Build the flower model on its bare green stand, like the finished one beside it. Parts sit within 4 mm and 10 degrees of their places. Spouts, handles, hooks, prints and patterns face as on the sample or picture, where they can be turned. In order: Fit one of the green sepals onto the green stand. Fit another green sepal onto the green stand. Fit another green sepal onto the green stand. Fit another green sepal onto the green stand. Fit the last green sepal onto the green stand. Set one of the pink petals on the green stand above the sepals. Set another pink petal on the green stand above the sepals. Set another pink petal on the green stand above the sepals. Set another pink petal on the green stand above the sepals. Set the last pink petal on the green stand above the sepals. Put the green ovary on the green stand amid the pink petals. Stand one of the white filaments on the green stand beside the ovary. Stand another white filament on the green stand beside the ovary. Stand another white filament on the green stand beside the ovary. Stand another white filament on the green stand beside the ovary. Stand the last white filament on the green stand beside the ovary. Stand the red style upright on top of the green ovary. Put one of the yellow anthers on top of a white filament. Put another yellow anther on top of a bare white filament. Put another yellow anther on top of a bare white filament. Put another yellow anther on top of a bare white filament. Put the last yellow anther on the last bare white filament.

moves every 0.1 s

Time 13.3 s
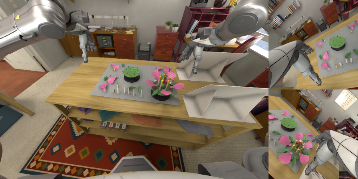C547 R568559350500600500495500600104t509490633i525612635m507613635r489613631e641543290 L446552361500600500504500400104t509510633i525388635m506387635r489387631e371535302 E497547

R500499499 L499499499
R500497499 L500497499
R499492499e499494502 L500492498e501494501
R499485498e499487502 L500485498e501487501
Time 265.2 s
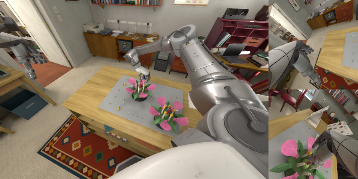C547 R522625394498600498595501468019t515526634i517576635m507548574r489546566e559536358 L402552332500600500541500409104t509510633i525388635m506387635r489387631e354535248 E475547

R495464494500497500500m500500506r501498505
R488463488500494500500m500499504
R477479480500492500500m500500502r500499503
R466498472500490499500m500500502
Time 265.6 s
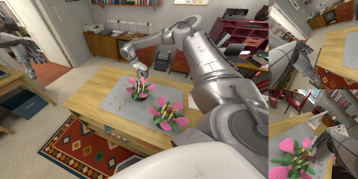C547 R517614389498600499597502476020t514525634i517576635m507547579r489544571e558528357 L402552332500600500541500409104t509510633i525388635m506387635r489387631e354535249 E475547

R462512470500489499500e469503502
R462517470500488500500
R464519470500489500500
R465519469501489500500
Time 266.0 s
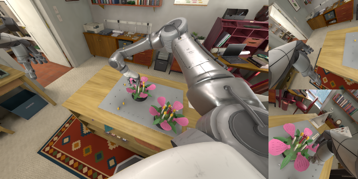C547 R499622375500600499600500494020t514525634i517576635m507547580r489543572e546530357 L402552332500600500541500409104t509510633i525388635m506387635r489387631e355535248 E475547

R465519469501488501500
R465519470500489501500
R464520471500489500500
R465521471500489500500
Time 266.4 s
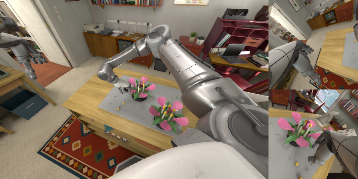C547 R483631363500600500599500512020t514525634i517576635m507547580r489543572e531536356 L402552332500600500541500409104t509510633i525388635m506387635r489387631e354535249 E475547

R466523471500489500500
R468525473500488500500
R473531476500488500500
R479537481501489501500
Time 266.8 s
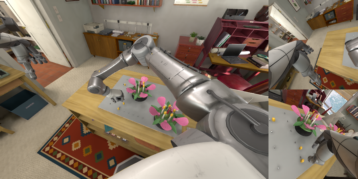C547 R470643353501600500596499529020t514525634i517576635m507547580r489543572e515545352 L402552332500600500541500409104t509510633i525388635m506387635r489387631e355535249 E475547

R489539489500493501500
R498536497
R502528500
R502519500
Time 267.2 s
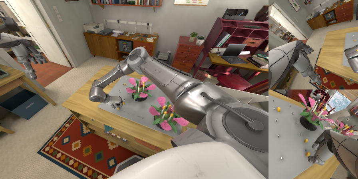C547 R468657351501600499595500532020t514525634i517576635m507547580r489543572e510555349 L402552332500600500541500409104t509510633i525388635m506387635r489387631e355535249 E475547

R501509499
hold
hold
hold
hold
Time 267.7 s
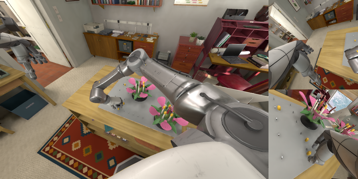C547 R468659351500600500595500532020t514525634i517576635m507547580r489543572e509557349 L402552332500600500541500409104t509510633i525388635m506387635r489387631e355535249 E475547

hold
R502499500
hold
R502499500
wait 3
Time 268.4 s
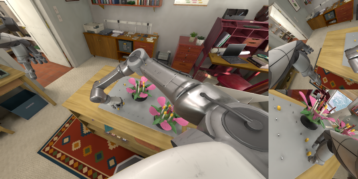C547 R468659351500600500595500532020t514525634i517576635m507547580r489543572e510557349 L402552332500600500541500409104t509510633i525388635m506387635r489387631e355535249 E475547

R502508499t501504500i500497500
R502516499t501505500i500495500
R502515499t501505500
R501509499t501504500i500495500
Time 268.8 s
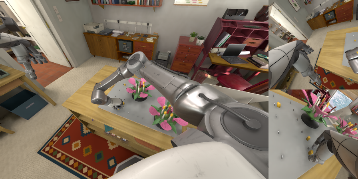C547 R468663351500600499595500532014t515529634i517572636m507547580r489543572e509561349 L402552332500600500541500409104t509510633i525388635m506387635r489387631e355535249 E475547

R501504499t501504500i500495500
Ri500495500
Rt500504500i500495500
Rt500504500i500495500
